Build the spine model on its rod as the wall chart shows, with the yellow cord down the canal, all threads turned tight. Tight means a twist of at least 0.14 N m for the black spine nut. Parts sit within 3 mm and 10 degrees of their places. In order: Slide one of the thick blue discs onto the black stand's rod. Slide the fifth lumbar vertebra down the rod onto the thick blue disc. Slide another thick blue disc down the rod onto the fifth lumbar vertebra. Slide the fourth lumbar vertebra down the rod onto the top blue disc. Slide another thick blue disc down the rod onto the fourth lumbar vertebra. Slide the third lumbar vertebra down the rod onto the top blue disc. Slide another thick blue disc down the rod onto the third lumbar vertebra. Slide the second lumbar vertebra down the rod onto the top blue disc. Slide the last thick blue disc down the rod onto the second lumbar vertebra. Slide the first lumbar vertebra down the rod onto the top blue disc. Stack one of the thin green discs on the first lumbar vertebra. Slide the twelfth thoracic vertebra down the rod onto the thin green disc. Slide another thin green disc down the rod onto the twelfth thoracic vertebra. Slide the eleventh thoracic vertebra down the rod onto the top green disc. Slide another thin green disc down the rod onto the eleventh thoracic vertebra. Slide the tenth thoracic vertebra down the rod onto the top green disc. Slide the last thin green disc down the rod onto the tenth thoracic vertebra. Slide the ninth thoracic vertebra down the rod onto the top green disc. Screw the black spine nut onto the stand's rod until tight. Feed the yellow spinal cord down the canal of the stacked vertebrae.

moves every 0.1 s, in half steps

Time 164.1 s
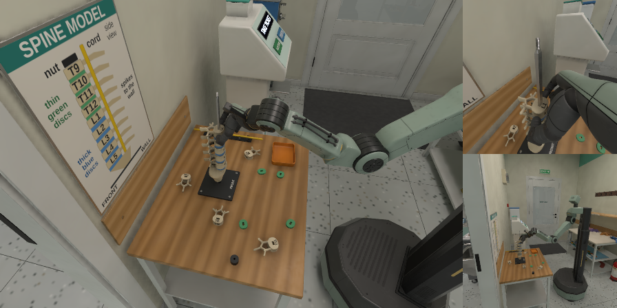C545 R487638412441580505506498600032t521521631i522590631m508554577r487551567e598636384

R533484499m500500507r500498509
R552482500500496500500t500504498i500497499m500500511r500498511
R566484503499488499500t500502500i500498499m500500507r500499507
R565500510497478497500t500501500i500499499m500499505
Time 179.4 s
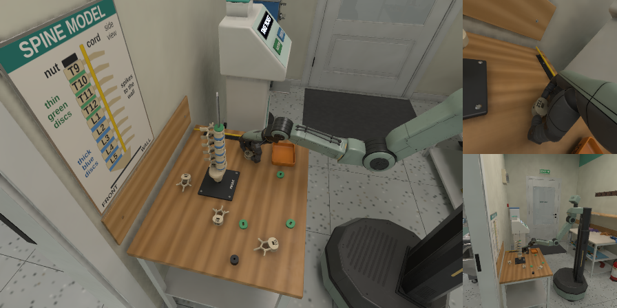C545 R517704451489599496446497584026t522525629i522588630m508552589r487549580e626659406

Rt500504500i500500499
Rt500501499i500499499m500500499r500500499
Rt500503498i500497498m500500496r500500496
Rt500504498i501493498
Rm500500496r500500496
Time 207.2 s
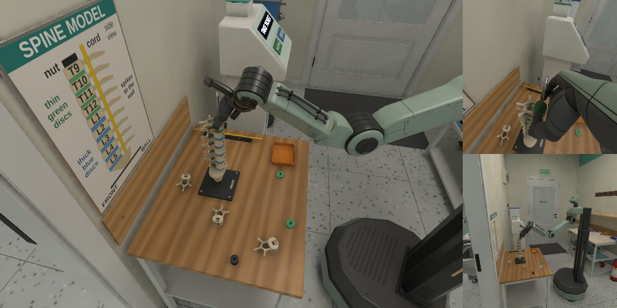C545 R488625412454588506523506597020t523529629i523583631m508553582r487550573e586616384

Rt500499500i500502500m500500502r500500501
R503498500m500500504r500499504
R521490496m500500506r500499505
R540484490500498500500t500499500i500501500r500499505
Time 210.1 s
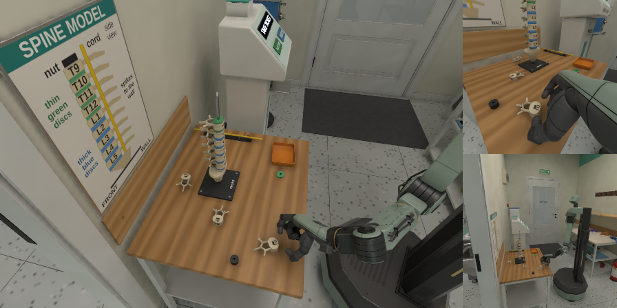C545 R538693342443581489477498597030t522523629i522590631m508553589r487548580e649668369

R486510508
R473524515500498500500
R471536516
R477542514
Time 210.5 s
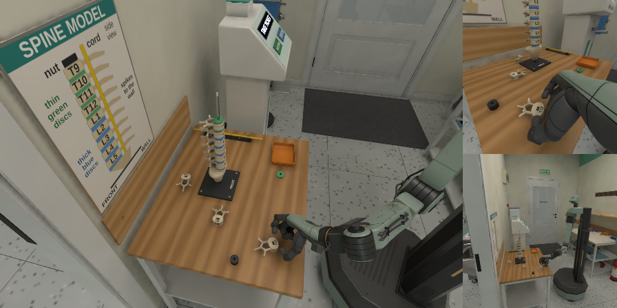C545 R533698344443581488476498597030t522523629i522590631m508553589r487548580e647667369

R487538510
R497528503t500501499i500499499
R500518500t501505499i501495499
R500508500t500508500i501492500
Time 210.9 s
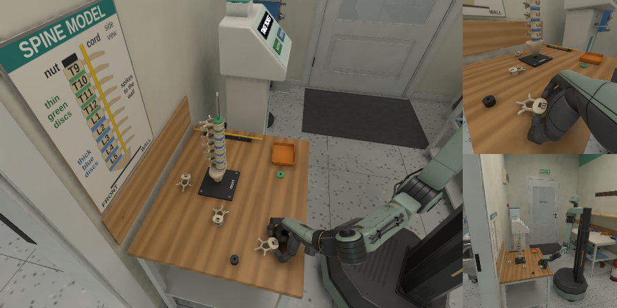C545 R531704346443581488476498597028t522524629i522589630m508553589r487548580e647667370

Ri500496500
Rt500501500i500498500m500500499r500500499
Rt501502498i501496498m500500496r500500496
Rt501504497i501493497
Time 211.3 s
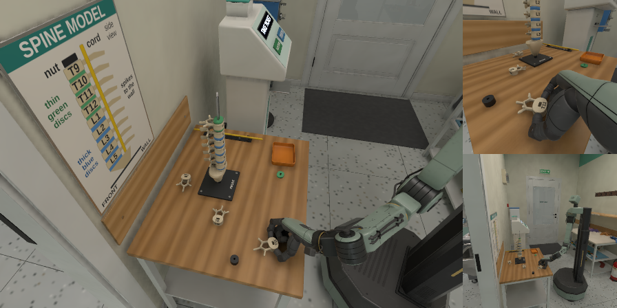C545 R531704346443581488476498597022t522528629i522585630m508553588r487549579e647667370

Rt500505498m500500496r500500496
Rt500507498i501493498m500500496r500500497
Rt500507499m500500496r500500497
Rm500500496r500500497
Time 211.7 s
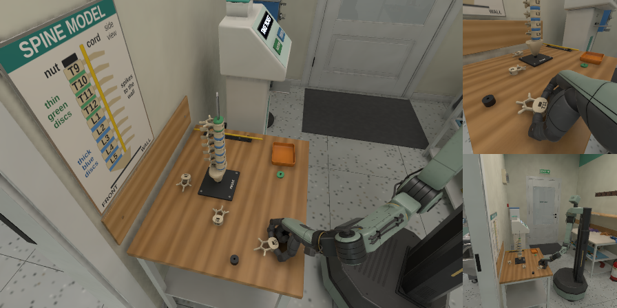C545 R531705346443581488476498597021t522528628i523584629m508553583r487549574e647667370

R500498500m500500496r500500497
R500490500r500501497
R500476500m500500497r500501497
R500454500m500501497r500501497
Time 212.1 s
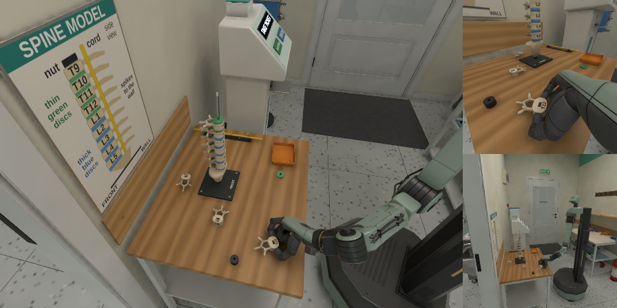C545 R531702346443581488476498597021t522528629i523583630m508553579r487549570e647667370

R499436501
R491418508500502500500m500501498r499501498
R483406517501506501500
R474402525500508503500
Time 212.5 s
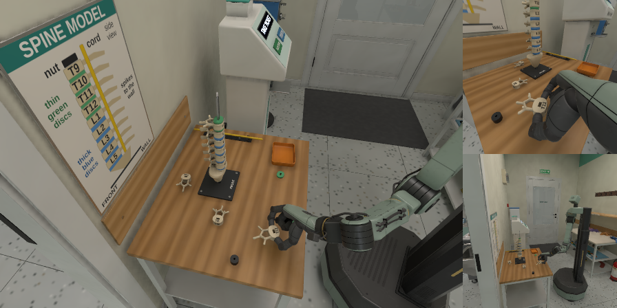C545 R530684347442581489478497598021t522528629i523584630m508554576r486550568e643666368

R468406530500508503500
R465408536501510501500
R465408539500510503500
R464410537500510503500
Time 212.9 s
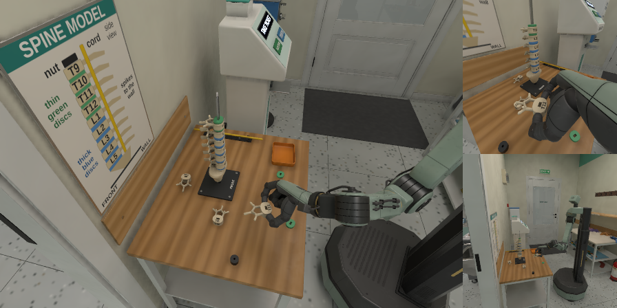C545 R522663355440580493485497599021t522528629i523584630m508554576r486551567e632660366

R464412540500510503500
R462412542501510504500
R462412544501512504500
R462412544500512503500
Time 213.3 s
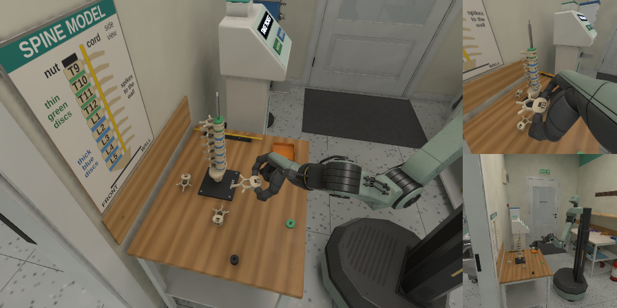C545 R513643365438578498493497600021t522528629i523584630m508554576r486551567e619651364

R462414544500510503500
R464414546503510503500
R465414547501510501500
R465416550500512503500
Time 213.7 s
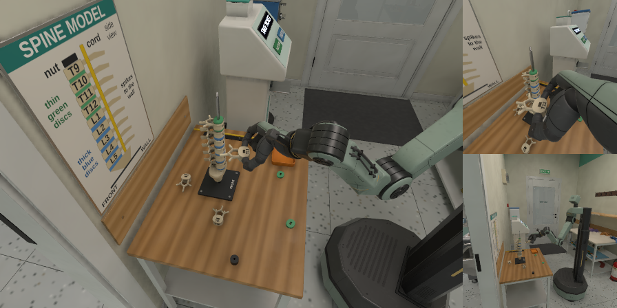C545 R505624375437578503501496600021t522528629i523584630m508554576r486551567e606639365

R464418554500512503500
R463420557500512503500
R465422562500512500500
R466428569499512499500
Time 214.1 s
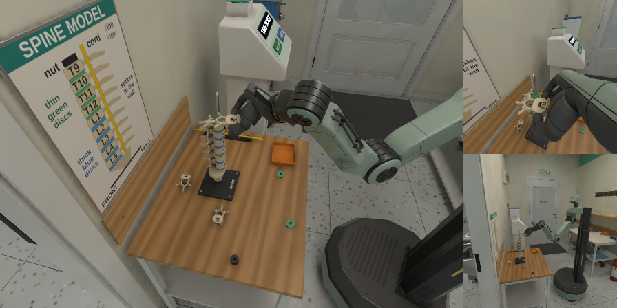C545 R497606389437577509511497599021t522528629i523584630m508554576r486551567e594625368

R467436573499512499500
R469454577497514497500
R470470579496514496500
R476484565499510496500
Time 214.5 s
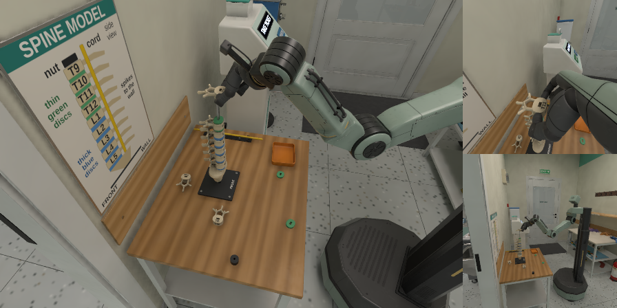C545 R490596406441579514521499598021t522528629i523584630m508554576r486551567e585610377

R485492545499506499500
R494498523
R500500506500500500500
Rt501507497i501494499r500501500
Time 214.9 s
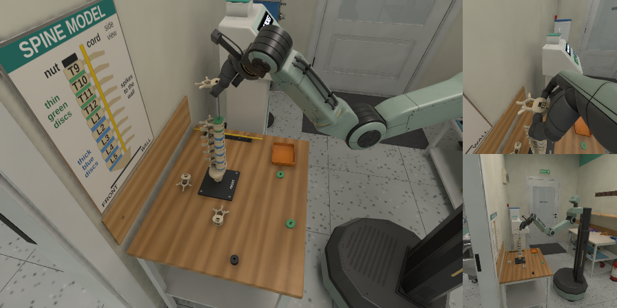C545 R488595412442580515523499597021t522528629i523584630m508554576r486551567e583607380

hold
hold
R499508499
R499516499500502500500
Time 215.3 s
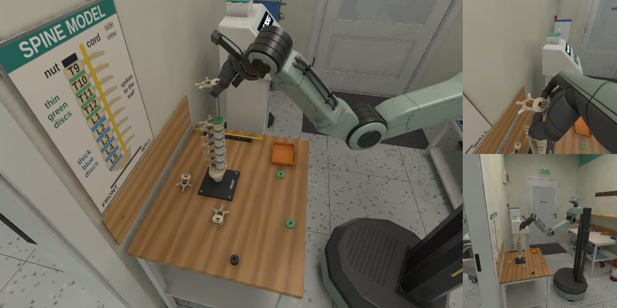C545 R488595412442580515523499597021t523529628i523584630m508554576r486552567e583607380

R500516500
R500512500
R500506500
hold
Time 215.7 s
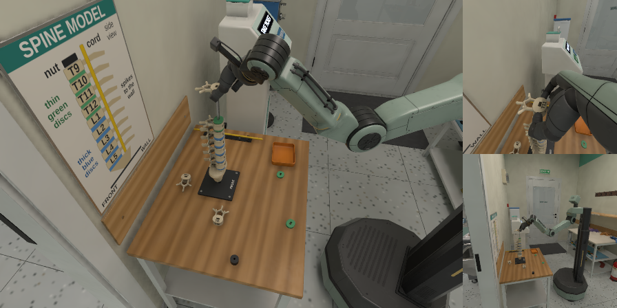C545 R487598412442580515524499597021t522529628i523584630m508554576r486552567e584608380

hold
R500510500
R500520500
R500524503
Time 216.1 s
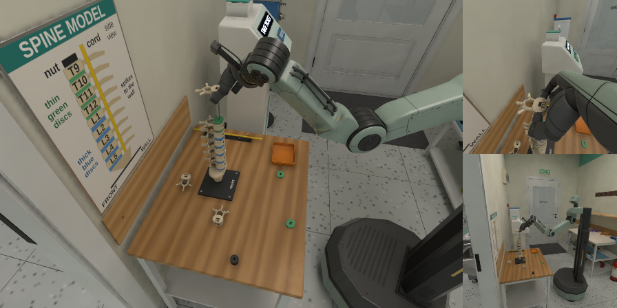C545 R487601412442580515524499597021t522529628i523584630m508554576r486552567e584610380

R501526501
R500538500
R499550501
R499560501
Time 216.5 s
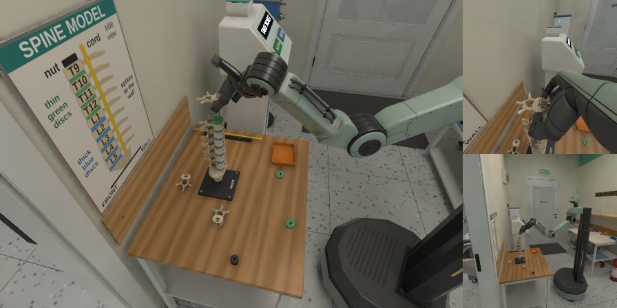C545 R487609412442580515524499597021t522529628i523584630m508554576r486552567e586615380

R500564500
R500556500
R499538501t501505499i501494499
R500518500t500502500i500498500
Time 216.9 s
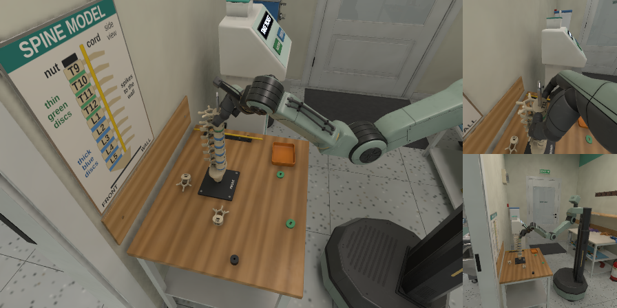C545 R487621412442580515524499597021t522529628i523584630m508554576r486552567e590622381

R500508500t500499500i500501500
R499504501
Rt500499500
Rt500499500i500501500
Rt500497500i500503500
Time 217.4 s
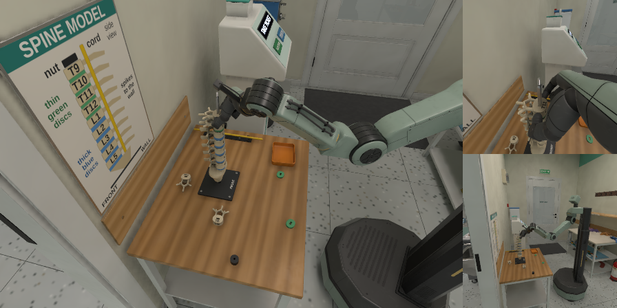C545 R487622412442580515524499597024t522527629i523586630m508554576r486552567e590622381

Rt500496500
hold
R504498499t500499500m500499505r500498504
R520490495m500499507r500499506
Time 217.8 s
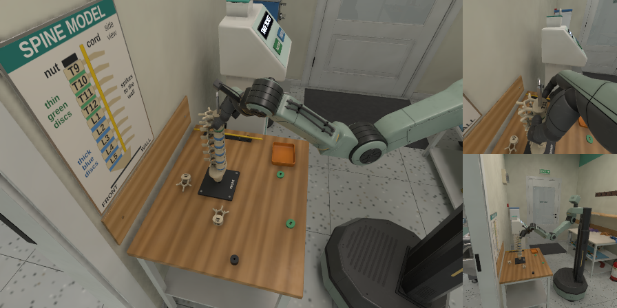C545 R488622412442580515524499597029t522524629i523589631m508554576r486551568e590623381

R541484491500498500500t500502500i500498500m500499513r501497512
R561488491500492497500t500503500i500499500
R571502496500486494500i500497499m500500506r500499505
R565528507499478490500t500501500i500499500m500500502r500500501
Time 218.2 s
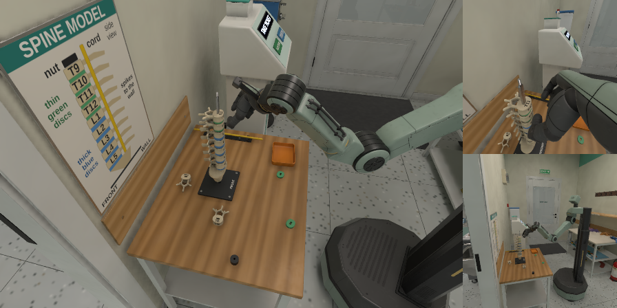C545 R500620410443581512518499598025t522526628i523587630m508553589r487548579e596632381

R553550515499470484500
R545558518500468483500t500503499i500497499m500500499r500500499
R542560518502470482500t500501500i500499500m499500500r500500501
R541558516500470480500t500501500i500499500
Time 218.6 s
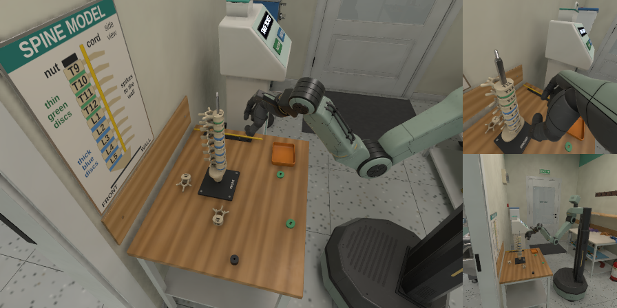C545 R511632413452588499494498600021t522528628i523584630m508553589r487548579e606644386

R539558515500470480500t500503500i500497500m500500498r500500499
R538558516503470480500t500500501i500499500m501500500r500501500
R538560516506470480500r500501500
R539558515506470480500t500499500i500502500m500500502r500500501
